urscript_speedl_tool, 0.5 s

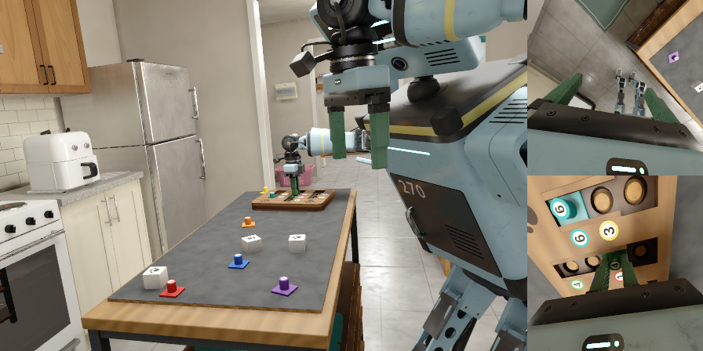R 99 377 1611, 0 100 1, 41 -1 91, 21. L 129 87 566, 0 100 0, -26 0 97, 110. Base. Camera 1275, -2 18 98, 100 10 0

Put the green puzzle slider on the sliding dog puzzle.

speedl(in_tool([0.001, -0.144, -0.002, 0.01, -0.01, 0.00]), a=5) # right
rq_move(221) # right
speedl(in_tool([0.000, 0.000, 0.000, 0.00, 0.00, 0.00]), a=5) # left
rq_move(0) # left
set_base([0.000, 0.000, 0.000])
